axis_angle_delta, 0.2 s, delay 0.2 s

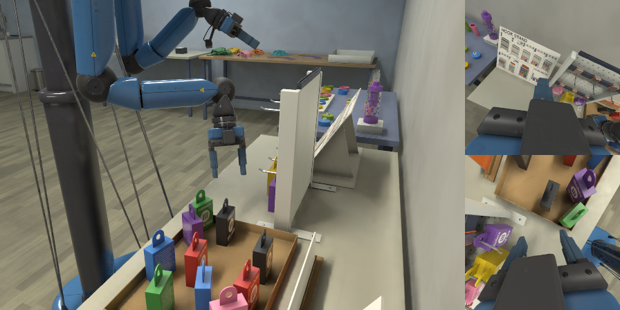R 359 -263 890, 4 -35 -94, -100 -9 -1, 68. L 490 88 1198, 80 -25 -54, -25 -97 7, 0. Base. Camera 258 -1136 1301, 12 92 -38, 99 -13 0

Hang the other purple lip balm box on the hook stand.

right position: -4.0 -4.6 0.6; rotation: 0.00 0.08 -1.00 28.0; gripper: 6.8
left position: 0.0 0.0 0.0; gripper: 0.0
base: 0.0 0.0 0.0
